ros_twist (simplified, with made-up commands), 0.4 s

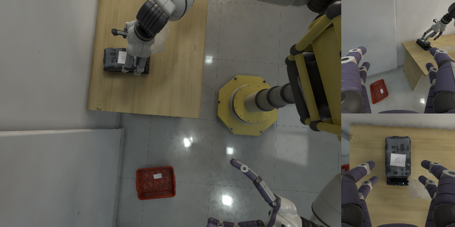R 878 -353 865, 39 -9 -91, -22 -98 0, 150, tips 29 -88 234, 29 88 235, -29 88 235, -29 -87 234. L 620 325 1080, 79 -54 -30, -57 -82 -2, 202, tips 29 117 235, 29 -117 234, -29 -117 234, -29 117 234. Camera 769 45 1769, -2 -7 -100, -98 21 1

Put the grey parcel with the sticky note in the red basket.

right_twist: {linear: {x: -0.003, y: 0.007, z: -0.069}, angular: {x: 0.00, y: 0.00, z: 0.00}}
right_gripper: {position: 0.152}
right_thumb: {thumb_x: 0.000, thumb_y: 0.000, thumb_z: 0.000}
right_index: {index_x: 0.000, index_y: 0.000, index_z: 0.000}
right_middle: {middle_x: 0.000, middle_y: 0.000, middle_z: 0.000}
right_ring: {ring_x: 0.000, ring_y: -0.003, ring_z: 0.001}
left_twist: {linear: {x: 0.000, y: 0.000, z: 0.000}, angular: {x: 0.00, y: 0.00, z: 0.00}}
left_gripper: {position: 0.202}
left_thumb: {thumb_x: 0.000, thumb_y: 0.000, thumb_z: 0.000}
left_index: {index_x: 0.000, index_y: 0.000, index_z: 0.000}
left_middle: {middle_x: 0.000, middle_y: 0.000, middle_z: 0.000}
left_ring: {ring_x: 0.000, ring_y: 0.000, ring_z: 0.000}
